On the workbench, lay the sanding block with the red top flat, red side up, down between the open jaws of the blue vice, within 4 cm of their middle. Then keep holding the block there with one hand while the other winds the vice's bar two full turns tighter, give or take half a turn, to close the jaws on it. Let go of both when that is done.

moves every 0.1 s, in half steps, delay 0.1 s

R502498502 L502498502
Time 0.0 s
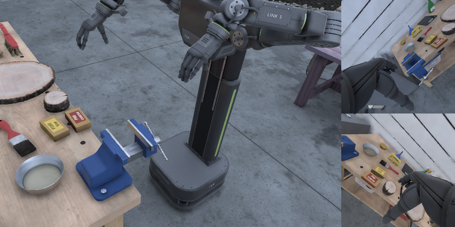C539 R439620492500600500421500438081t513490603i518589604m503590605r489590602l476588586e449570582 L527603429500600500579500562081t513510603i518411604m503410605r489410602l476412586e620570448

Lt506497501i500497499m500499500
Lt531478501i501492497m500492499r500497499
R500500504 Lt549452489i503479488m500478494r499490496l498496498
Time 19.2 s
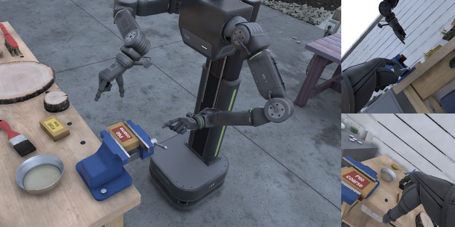C539 R461638439493597477423480439058t513491604i513587604m505536562r491534554l482533549e461598537 L517689449432550447539587531000t528434579i524408602m504466554r492468549l482469546e615649452

hold
hold
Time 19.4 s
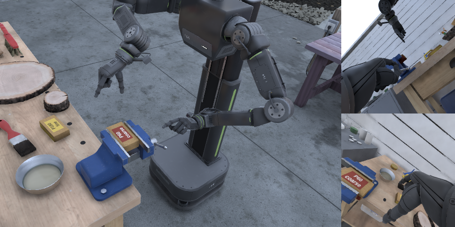C539 R461637440493597477423480439058t513491604i513587604m505536562r491534555l482533550e460597538 L517689449432550447539587531000t528434579i524408602m504466554r492468549l482469546e615649453

hold
hold
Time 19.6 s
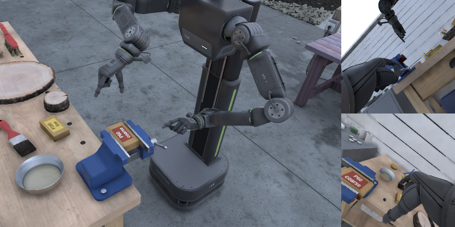C539 R461637440493597477423480439058t513491604i513587604m505536562r491534555l482533550e460597538 L517689449432550447539587531000t528434579i524408602m504466554r492468549l482469546e615649453

hold
hold
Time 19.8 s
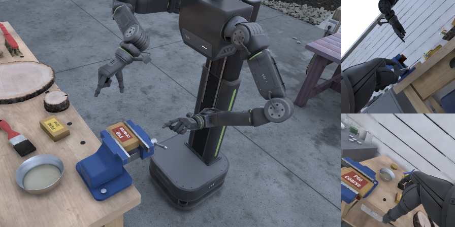C539 R461637440493597477423480439058t513491604i513587604m505536562r491534555l482533550e460597538 L517689449431550447539587531000t528434579i524408602m504466554r492468549l482469546e615649453

hold
hold
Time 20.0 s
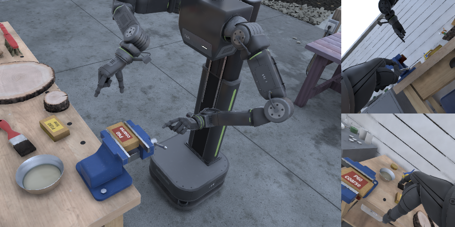C539 R461637440493597477423480439058t513491604i513587604m505536562r491534555l482533550e460597538 L517689449431550447539587531000t528434579i524408602m504466554r492468549l482469546e615649452

hold
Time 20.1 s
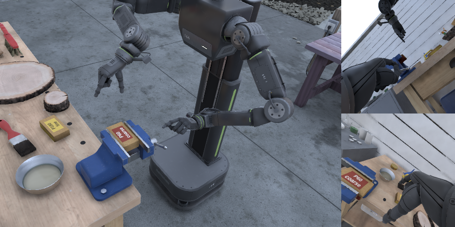C539 R461637440493597477423480439058t513491604i513587604m505536562r491534555l482533550e460597538 L517689449431550447539587531000t528434579i524408602m504466554r492468549l482469546e615649452

hold
hold
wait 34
done
